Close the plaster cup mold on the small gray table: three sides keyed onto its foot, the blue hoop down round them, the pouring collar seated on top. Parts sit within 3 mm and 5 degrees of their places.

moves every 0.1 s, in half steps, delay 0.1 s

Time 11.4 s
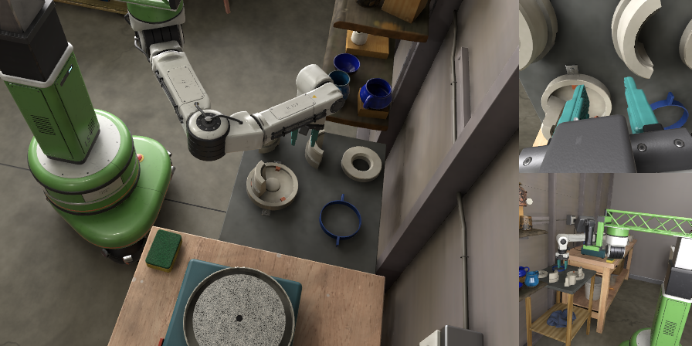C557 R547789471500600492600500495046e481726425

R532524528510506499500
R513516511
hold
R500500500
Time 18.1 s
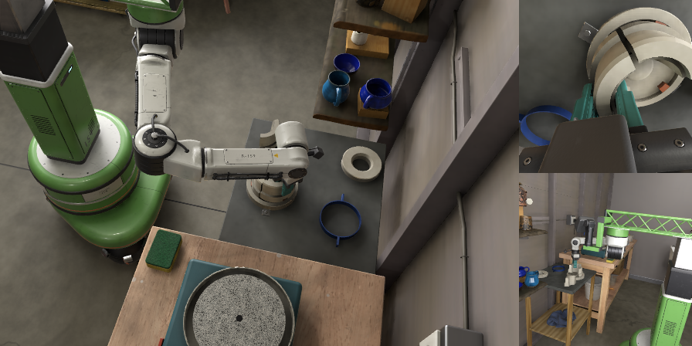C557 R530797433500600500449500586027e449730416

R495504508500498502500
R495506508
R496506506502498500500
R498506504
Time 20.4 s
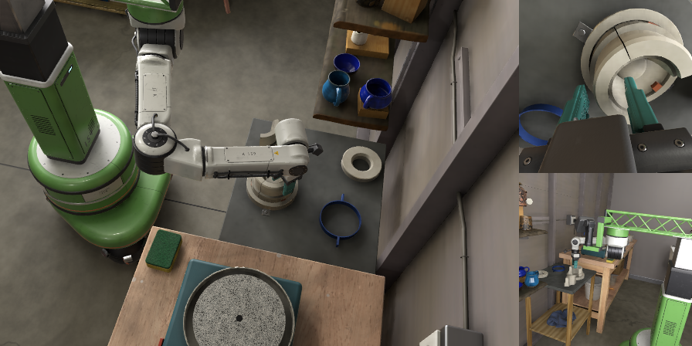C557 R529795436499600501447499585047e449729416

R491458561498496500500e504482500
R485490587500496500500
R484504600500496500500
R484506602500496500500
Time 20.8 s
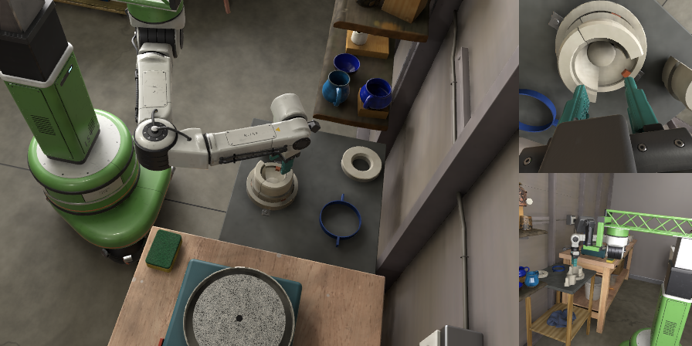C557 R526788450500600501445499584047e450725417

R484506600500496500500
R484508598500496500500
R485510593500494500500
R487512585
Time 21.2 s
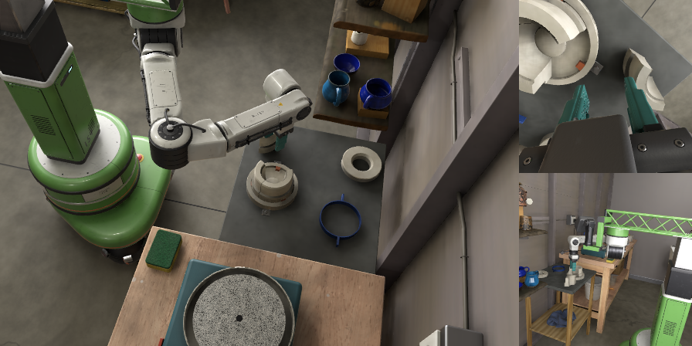C557 R523789471500600500443500582047e458725418

R491518561
R495522535500498500500
R497516514
hold
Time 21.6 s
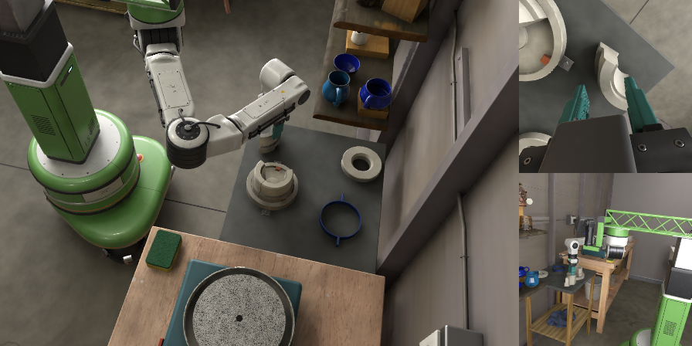C557 R521793483500600500441500581047e467727420

hold
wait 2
R500514500
R500530500
R500538500
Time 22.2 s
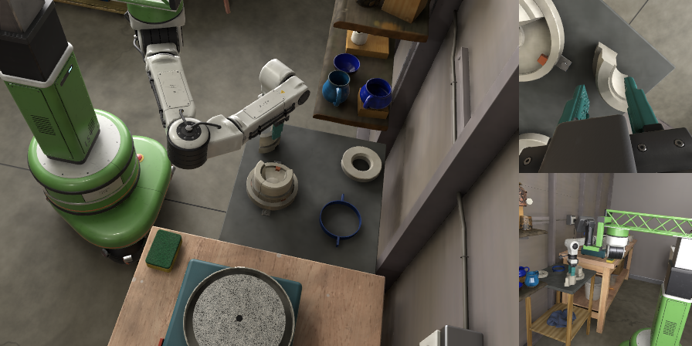C557 R521795483500600500441500581047e468728420

R500538500
R500536500
R500528500e498528502
R498516500e496518500
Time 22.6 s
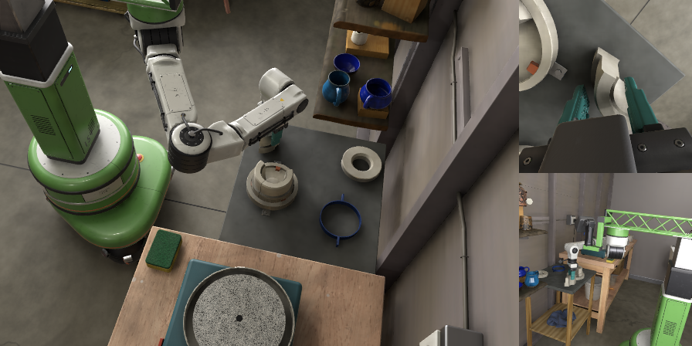C557 R521803483500600500441500581047e468733420

hold
hold
R500498502500500500469
hold
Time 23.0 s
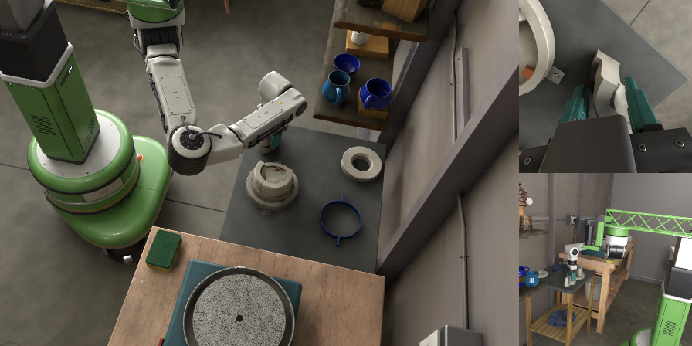C557 R521805483500600500441500581047e468735420

R500500500
hold
hold
hold
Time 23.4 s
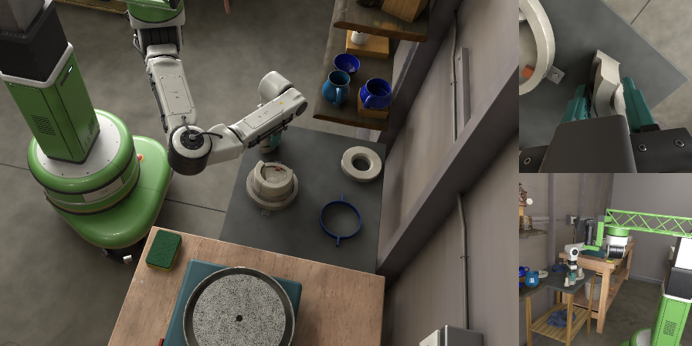C557 R521805483500600500441500581038e468735420

hold
hold
hold
hold
R502478498500496500500
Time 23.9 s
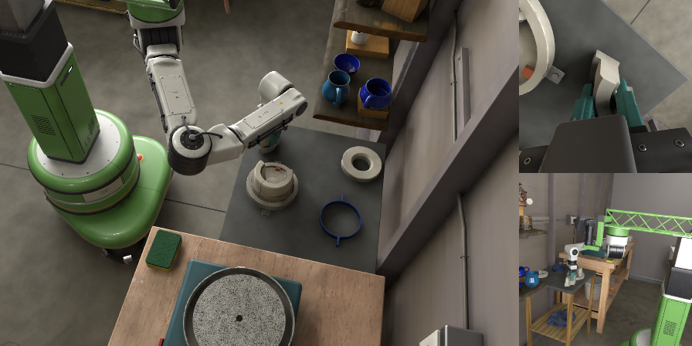C557 R521805483500600500441500581027e468735420

R502458496500488500500
R503456492500476500500
R505468486500466500500
R507478483500462500500
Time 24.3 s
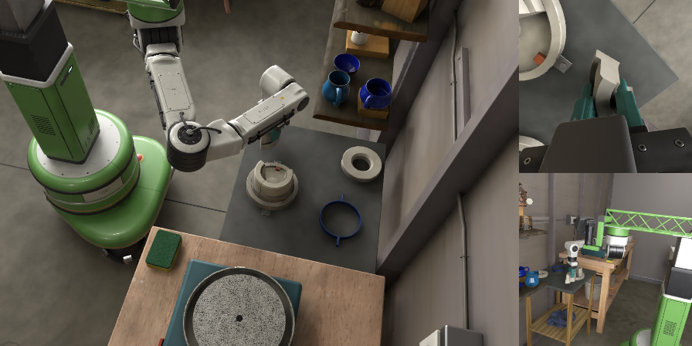C557 R522798481500600500431500572027e467731420

R507486485500462500500
R507492485500462500500
R507494485500462500500
R507494483500462500500
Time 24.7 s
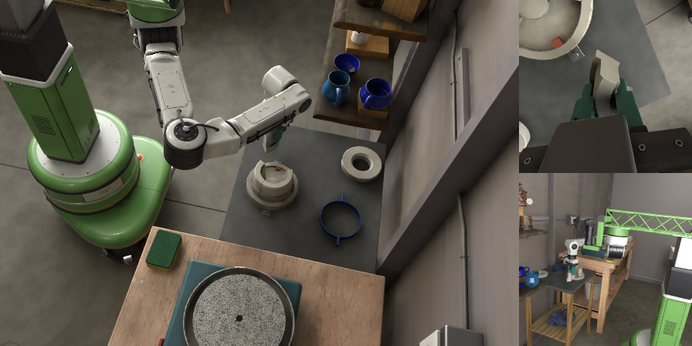C557 R523796478500600500413500550027e466728419

R509496483500462500500
R507496485500462500500
R507498485500462500500
R507498485500462500500
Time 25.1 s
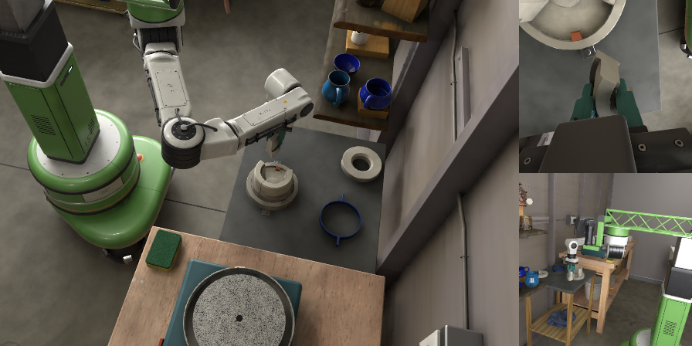C557 R525795475500600500403500524027e465726419

R507498485502462500500
R507498485502462500500
R507498485500462500500
R507500485500462500500
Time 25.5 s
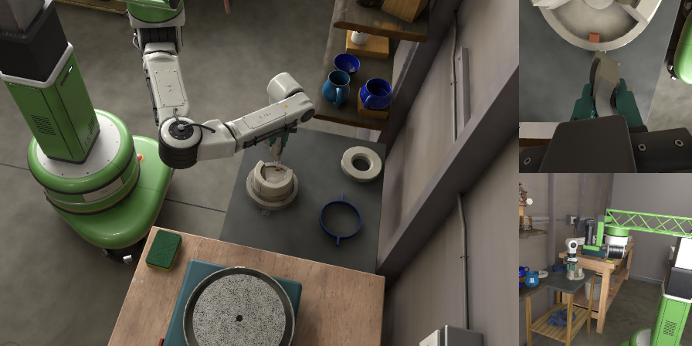C557 R526795471500600500400500495027e463726419

R507500483500462500500
R507498483500462500500
R507498485500462498500
R507498485500462498500
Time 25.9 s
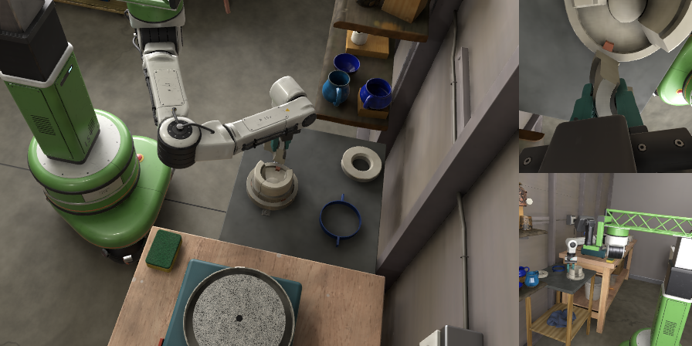C557 R528795468500600500405500467027e463725419

R505498484500462500500
R505498484500462500500e500506502
R507500485500462500500
R507500483500462500500
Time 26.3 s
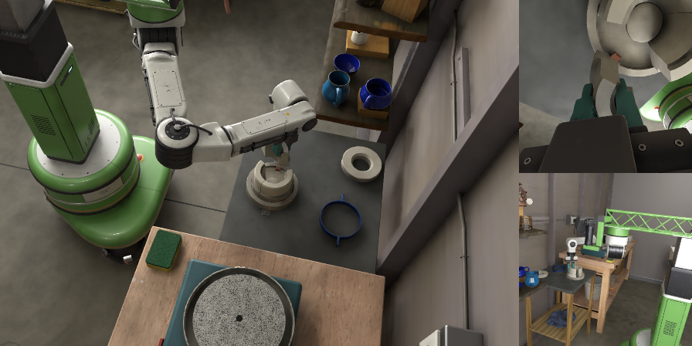C557 R529795465500600500418500442027e461726418

R506500479500462500500
R504502476500462500500
R502504474500466500500
R496508470498476500500
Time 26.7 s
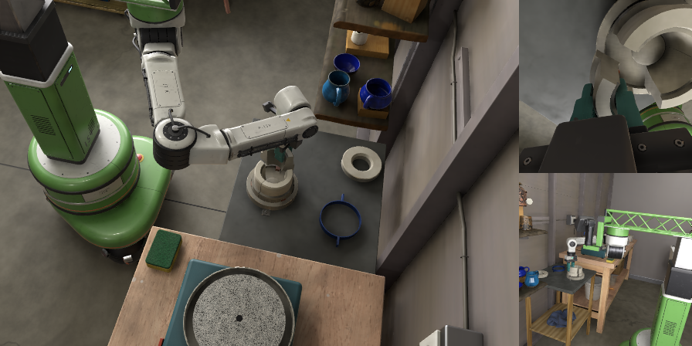C557 R530795460500600500438500422027e460726418

R494510468498486500500
R494506478500494500500
hold
hold
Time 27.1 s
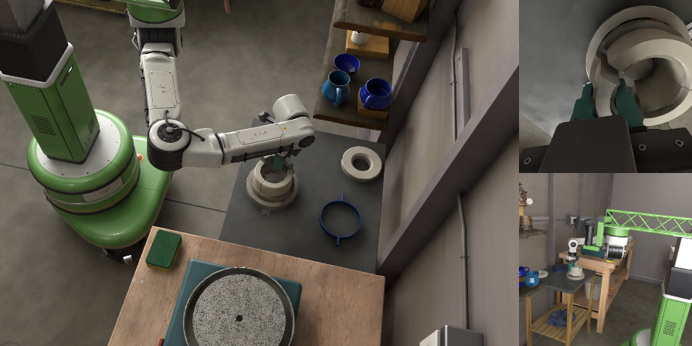C557 R529797455500600500445500416027e457727417

hold
R500500498
R500502494500502500500
R499504492500504500500
R499504492
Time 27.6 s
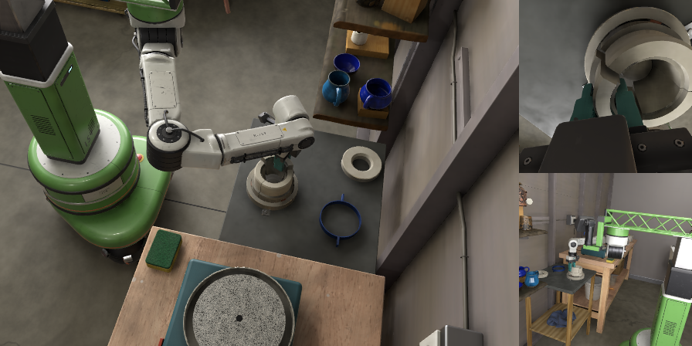C557 R529798454500600500444500417027e457727417

R500506494498502500500
R500508496
R500508500
R500508500
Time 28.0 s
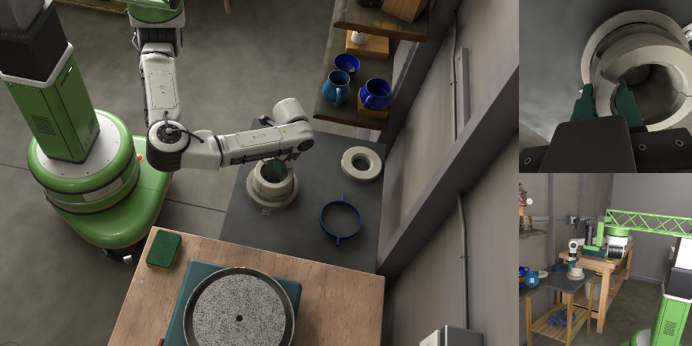C557 R529799453500600499443499418027e456727417

R500508502
R498508500
R498506500
hold
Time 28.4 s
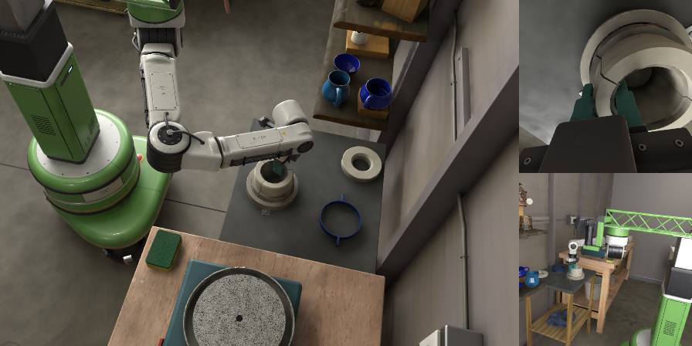C557 R529801453500600499443499418027e456729417

R500502500
hold
hold
R500500500500500500519
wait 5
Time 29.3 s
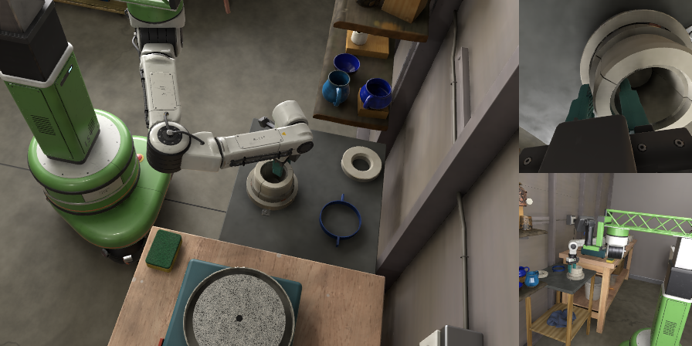C557 R529801453500600499443499418039e456729417

hold
hold
R500472500
R500444500500500500468
R506418498500504498500
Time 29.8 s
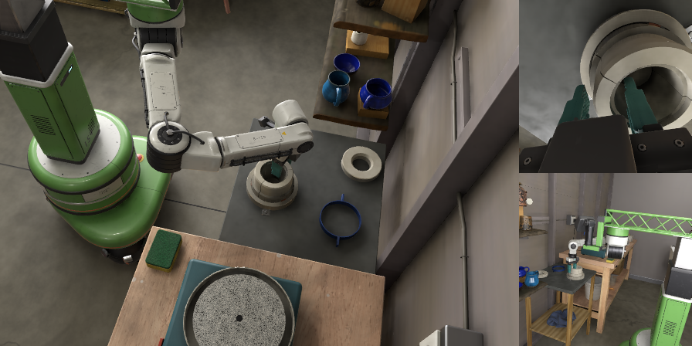C557 R529799453500600499443499418046e456728417

R516408497498510496500
R531432490496522494500
R545470484493530492500
R553502480491534491500
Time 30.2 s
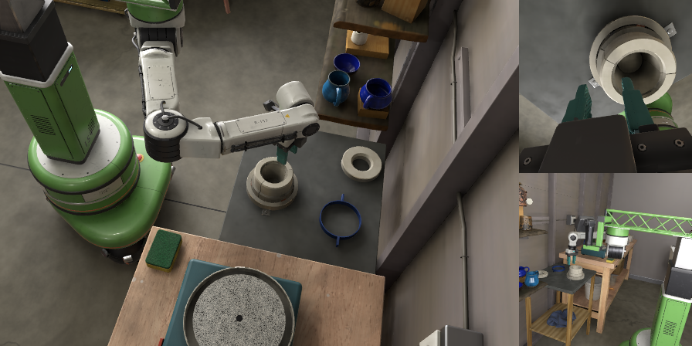C557 R533783452502600497437500423036e457718418

R553516480489536489500
R553526480489536491500
R553530480487536493500
R551530480487536493500e547514512
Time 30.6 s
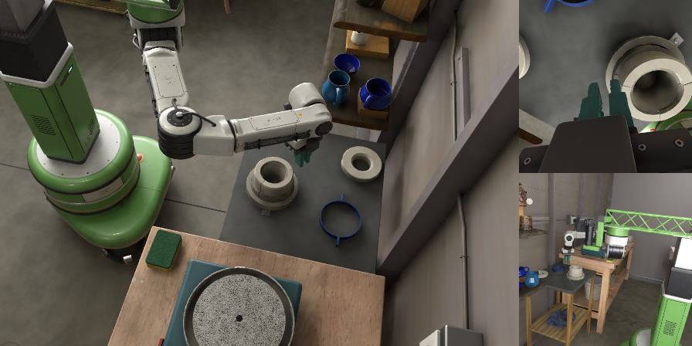C557 R544785448507599489419500442014e465717420

R550530478487536493500e549520514
R550530478487536493500
R551530480488536495500
R549528480486534495500
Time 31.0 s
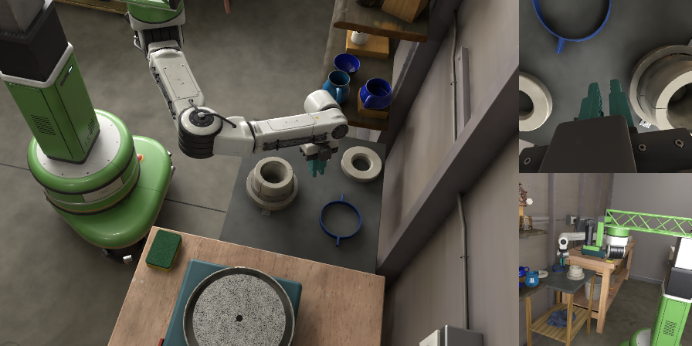C557 R555792443507597478406500466014e476721423

R549528480486534497500
R547528480486536497500
R547530480486536497500
R547528480486534499500
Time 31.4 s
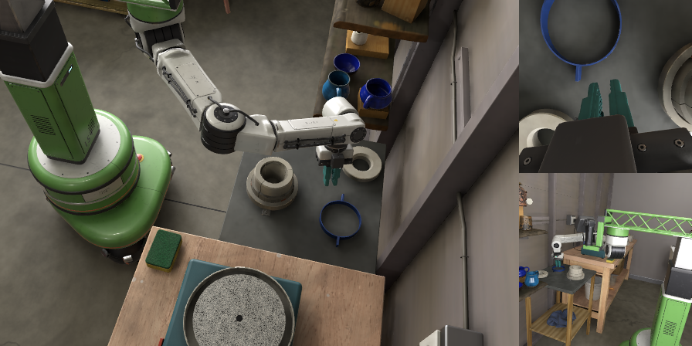C557 R566799439502595467400500492014e489724429

R543524483488530501500
R533518485490524501500
R521514490494518500500
R512506495
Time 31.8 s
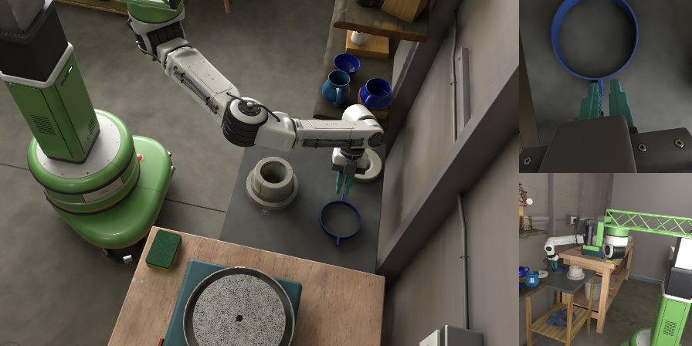C557 R574804435494591460401499514014e501728438

R504500500498502498500
hold
hold
R500516500
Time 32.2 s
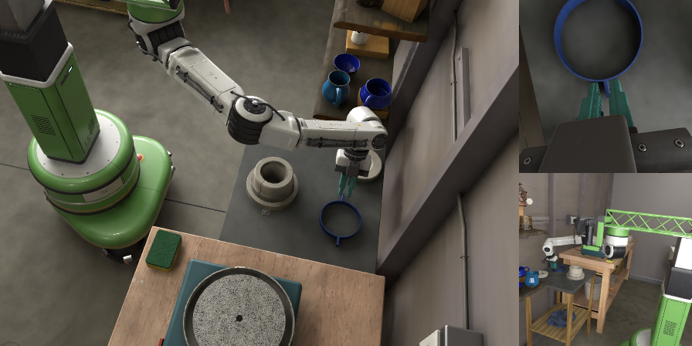C557 R576805435492591458402500518014e503729440

R500534500
R500534500
R498520500
hold
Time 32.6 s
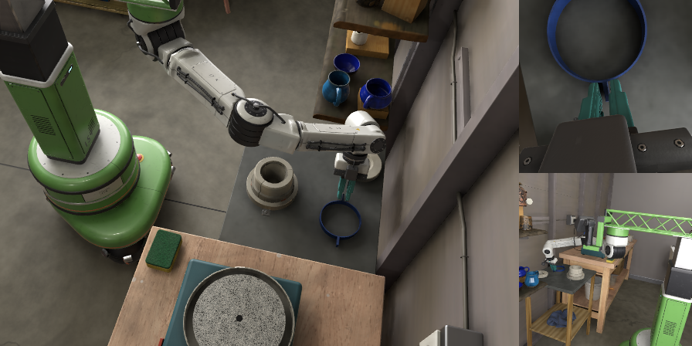C557 R576810435492591458402500518014e504732440

R500502500
hold
R500500500500500500486
hold
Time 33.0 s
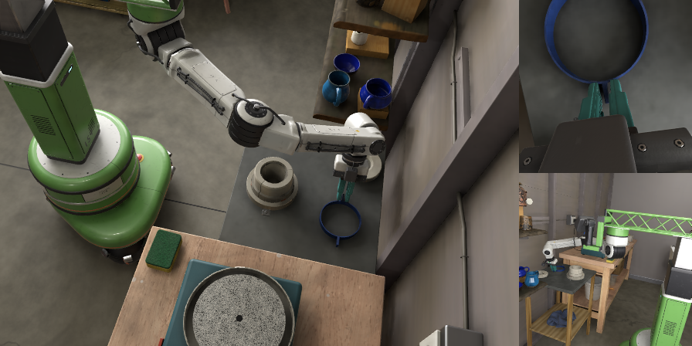C557 R576811435493591458402500518014e504732440

hold
hold
hold
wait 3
R498476502
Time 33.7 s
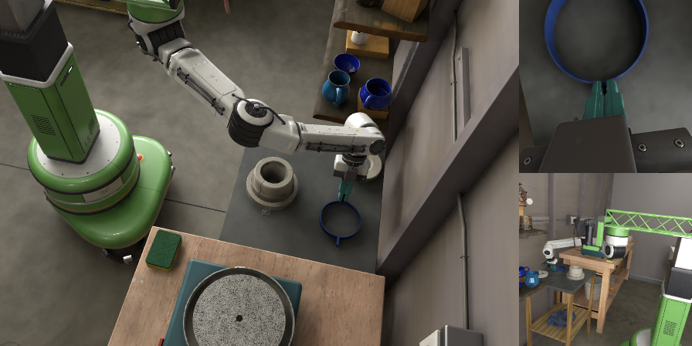C557 R576811435493591458402500518005e504732440

R496450502
R490424503
R481410510
R464410521500502500500
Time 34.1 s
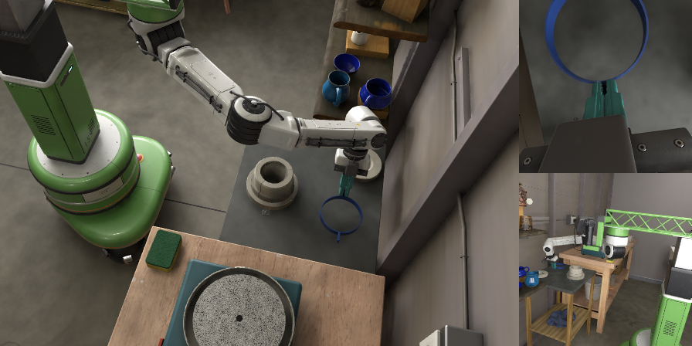C557 R575802435493591459402500518005e502727439

R446422530
R431444539500504502500e454466472
R419464544
R411482547500504502500
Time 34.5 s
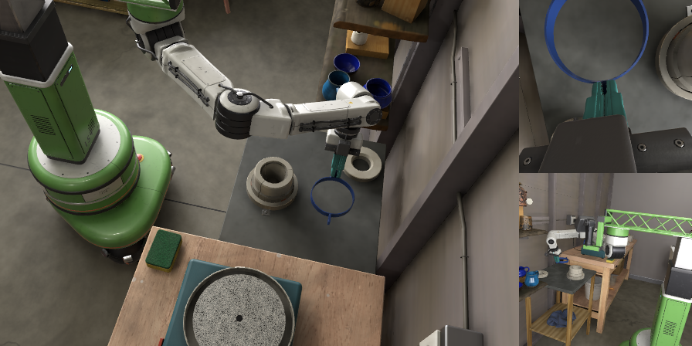C557 R564786441492591459402501520005e494716433

R408492549
R410500551500504502500
R410502551
R414502549500504500500e473482490
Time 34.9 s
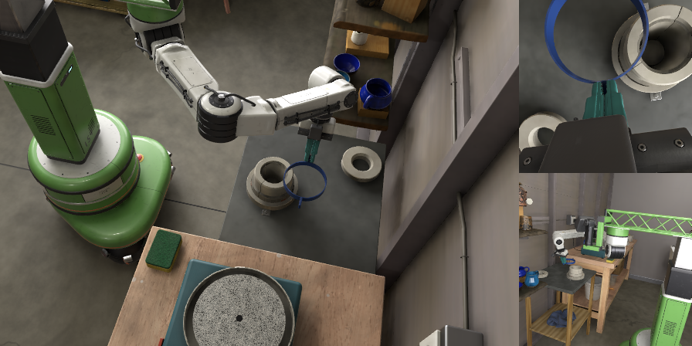C557 R545784451491591459402500522005e485713428

R421504542500504500500e480468498
R442510533
R464516521500502502500
R485512511
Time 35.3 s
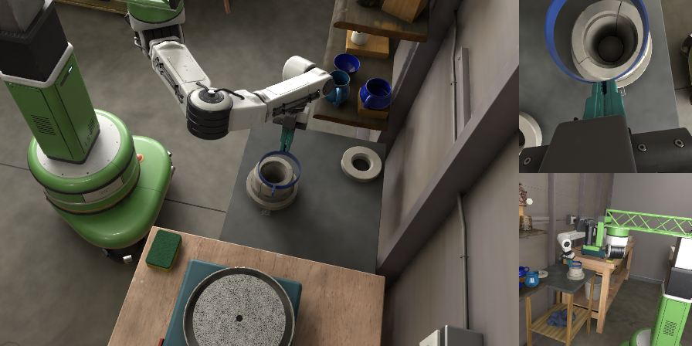C557 R529785460491591459403501524005e480708427

hold
R500500500
hold
hold
R500504500498502500500
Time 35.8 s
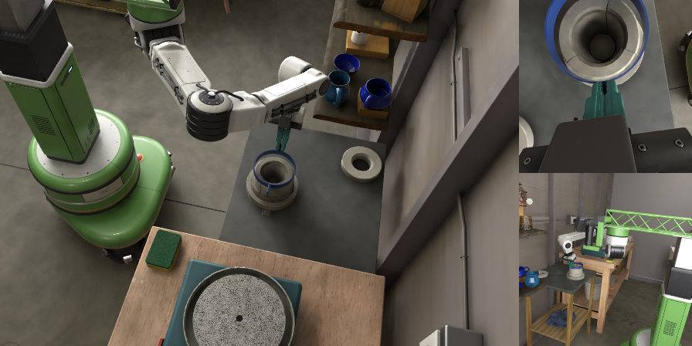C557 R527787461490591460403500524005e480709426

R502508500
R502510500
R500510500
R500510500
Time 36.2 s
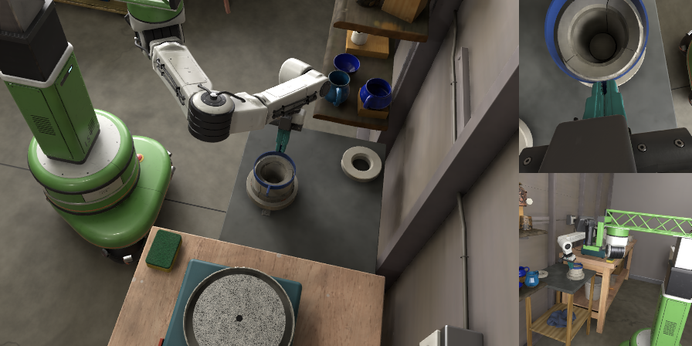C557 R528789461489591459403500525005e481710427

R500508500500500498500
R500508500
R498512500
R498516500
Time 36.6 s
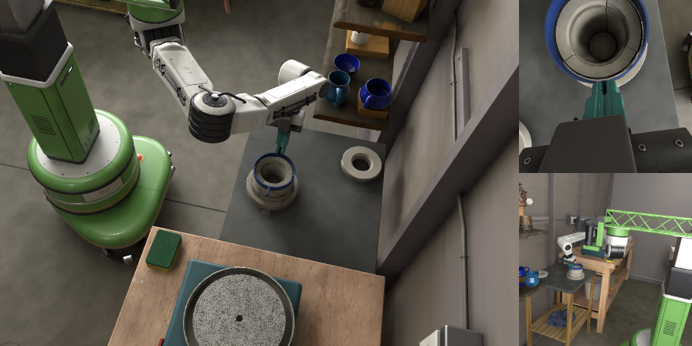C557 R528790461490590458403501525005e482711427

R500518498
R500498498
hold
R500498498502500500500
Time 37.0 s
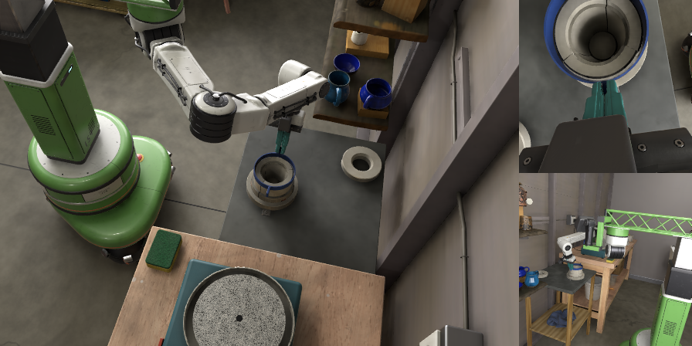C557 R528790461490591459403501525005e482711427

R500498500
hold
hold
R508504497506514500500
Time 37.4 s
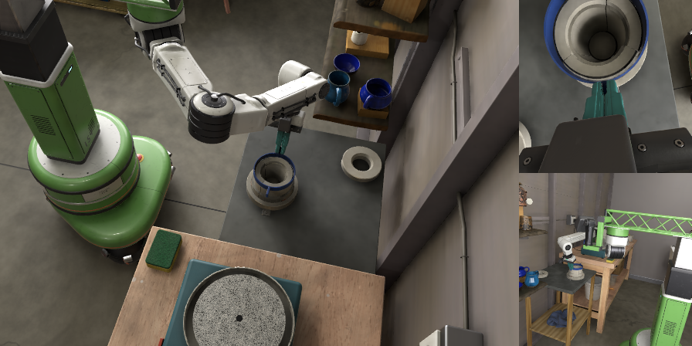C557 R528790461490591459403501525005e481711426

R516508495510528499500
R521512492508534497500
R521512488504538496500
R521510488504540496500
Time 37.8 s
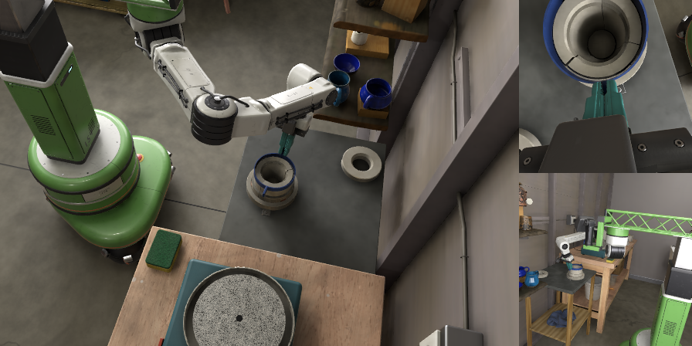C557 R531791460483591464409499541005e483713427

R521512486504540496500
R521512486504542494500
R519514484502540494500
R513512489502526494500
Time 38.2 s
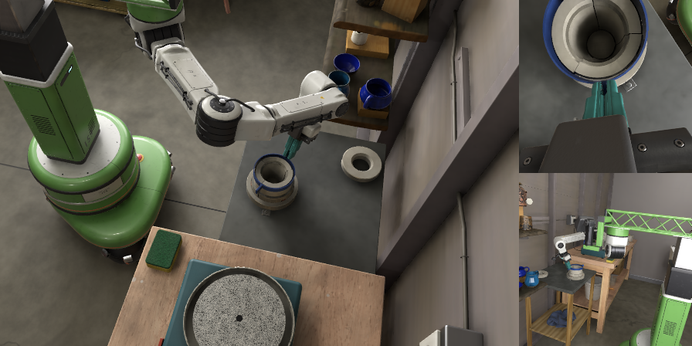C557 R534791457474591469423499563006e485716428

R506510496504514494500
hold
hold
R500508502504498494500
R496508504506488494500
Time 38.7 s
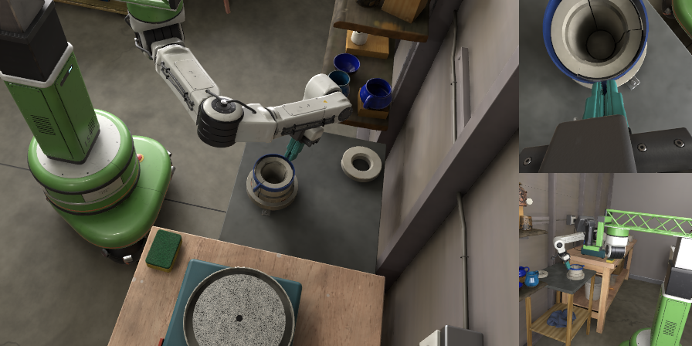C557 R535792457471591471427499568006e486717428

R493508509506482494500
R491508511506478494500
R487508511506474496500
R479512514506468498500
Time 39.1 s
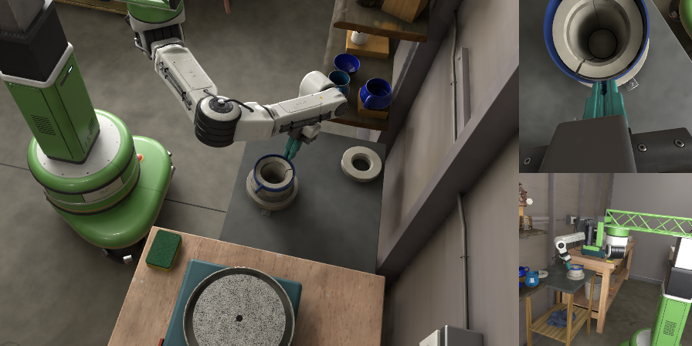C557 R534792458477592468420501560006e484716427

R477512512506462498500
R479512510506462498500
R479512510506462500500
R475514510506462500500e471506486
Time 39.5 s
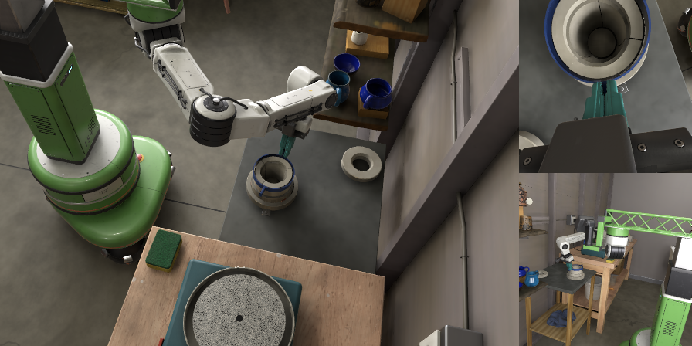C557 R530792460486592465408501539006e481714426

R475512508504462500500
R474512506504460502500
R472510506506462502500
R474512502506462502500
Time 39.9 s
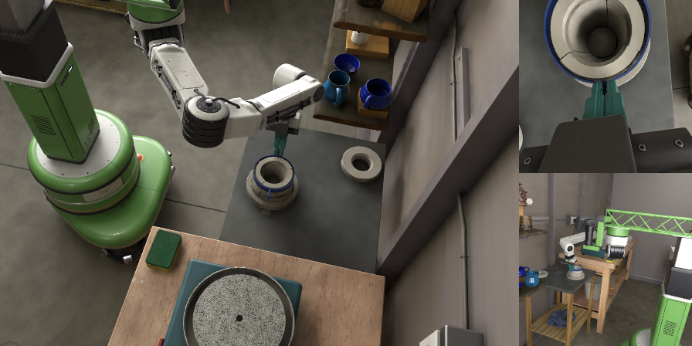C557 R526793462495592462401501515006e478713425

R472512502504462502500
R474512502504462504500
R474514500504460504500
R474514498504464504500
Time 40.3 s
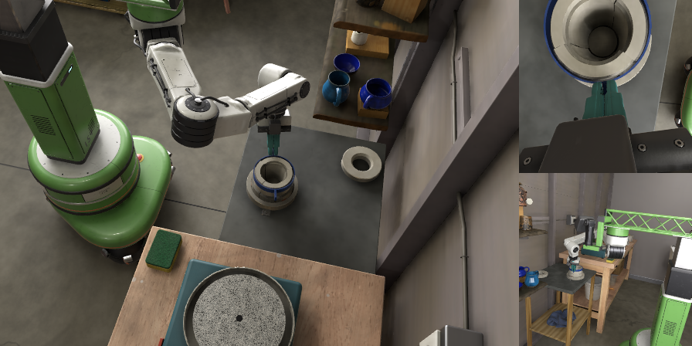C557 R522794462505592462400502490006e471710423

R480512500506474504500
hold
hold
R494510500504494506500
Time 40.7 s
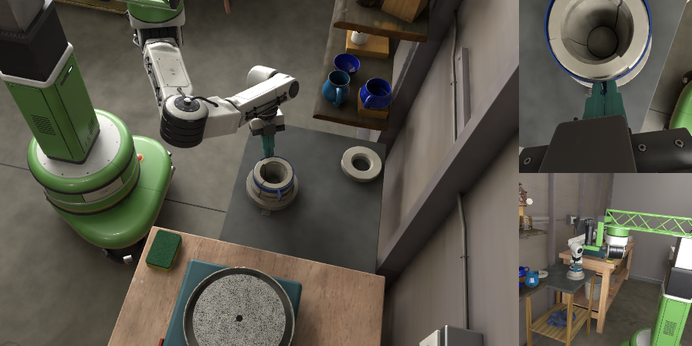C557 R519794461512592463403503476006e466709421

hold
R498508502506502506500
R504506504510510505500
R508504503512518505500
R512504503512522503500
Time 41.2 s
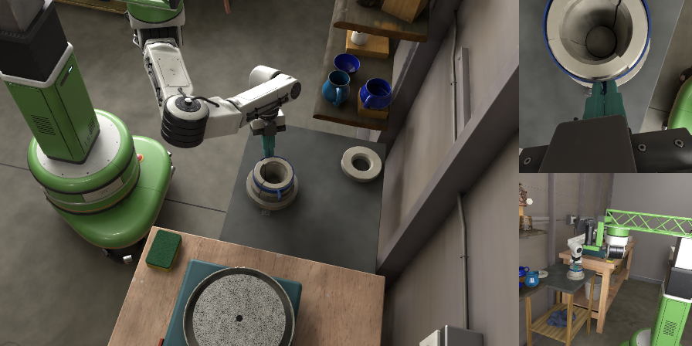C557 R520794461509593464402501479006e467709421

R516506503508526501500
R522510502506534500500
R520510500506538500500
R524508500506542498500e518532501
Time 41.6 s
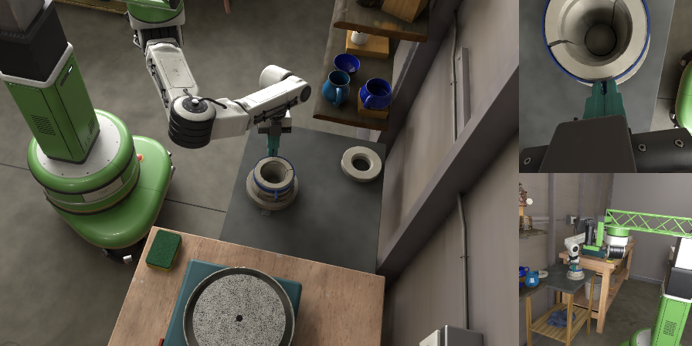C557 R523794462501594465400499495005e472711423

R524508498506542498500e516532501
R524510496506542496500e514522503
R524510494504542496500e516518505
R526510494504542496500
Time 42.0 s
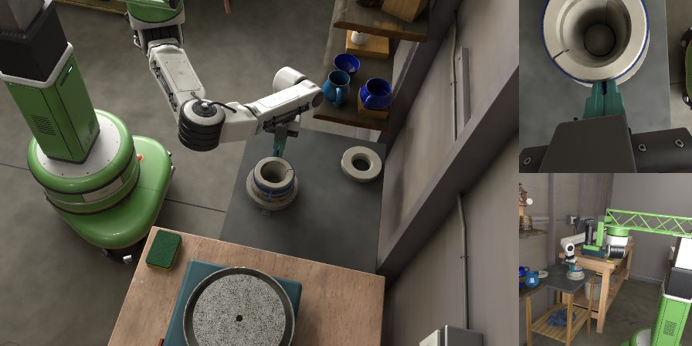C557 R527795461492594467402499520006e476715424

R523510492504542498500
R523510490504540496500
R523510488504540496500
R521510486504540496500
